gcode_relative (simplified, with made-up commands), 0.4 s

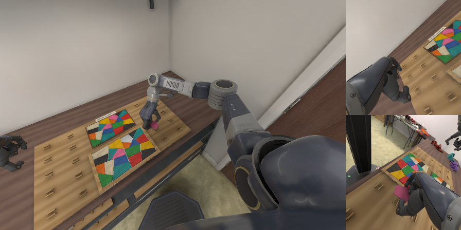R 485 -50 905, -17 -10 -98, -53 85 1, 24, tips 16 20 106, 16 74 107, 6 44 71, -10 40 64, -22 39 58. L 432 421 1007, 0 -1 -100, -98 -20 0, 31, tips 16 -15 108, 16 -79 108, 6 -43 74, -10 -40 66, -22 -39 59. Base. Camera 107 -25 1419, 61 -22 -76, -34 -94 0

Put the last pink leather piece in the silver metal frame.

T1 G91 G1 X-0.1 Y0.3 Z0.1 A0.0 B0.0 C0.0 S23.5
T2 G91 G1 X-0.1 Y0.4 Z-0.1 A0.0 B0.0 C0.0 S31.2
M100 (base) 0.0 0.0 11.9
